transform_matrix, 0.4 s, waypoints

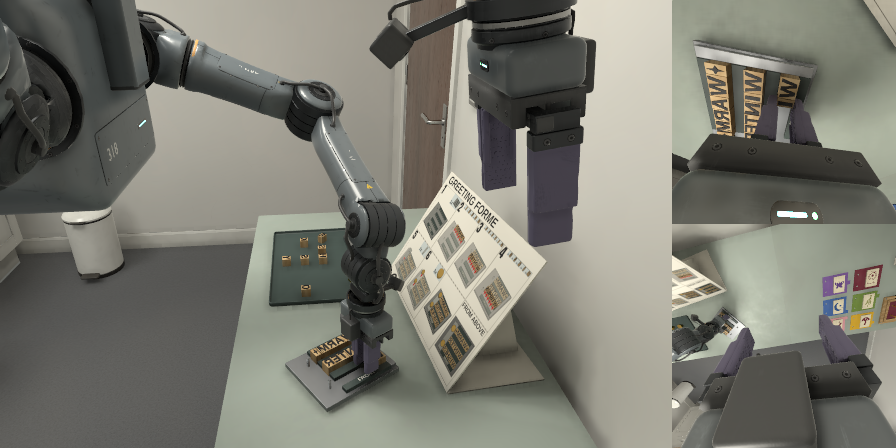R 512 -358 532, 15 -1 -99, -1 -100 1, 94. L 432 14 36, 0 0 -100, 54 -84 0, 21. Base. Camera 348 -714 697, 4 89 -45, 100 -6 -2
right matrix: 0.989 -0.009 0.147 0.512 -0.007 -1.000 -0.012 -0.358 0.147 0.011 -0.989 0.532; gripper: 0.094
left matrix: 0.845 0.535 0.002 0.432 0.535 -0.845 0.003 0.014 0.004 -0.001 -1.000 0.036; gripper: 0.021
base: 0.000 0.000 0.000

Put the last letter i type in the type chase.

right matrix: 0.989 -0.009 0.147 0.512 -0.007 -1.000 -0.013 -0.358 0.147 0.012 -0.989 0.533
left matrix: 0.845 0.535 0.002 0.432 0.535 -0.845 0.003 0.014 0.003 -0.001 -1.000 0.036; gripper: 0.036
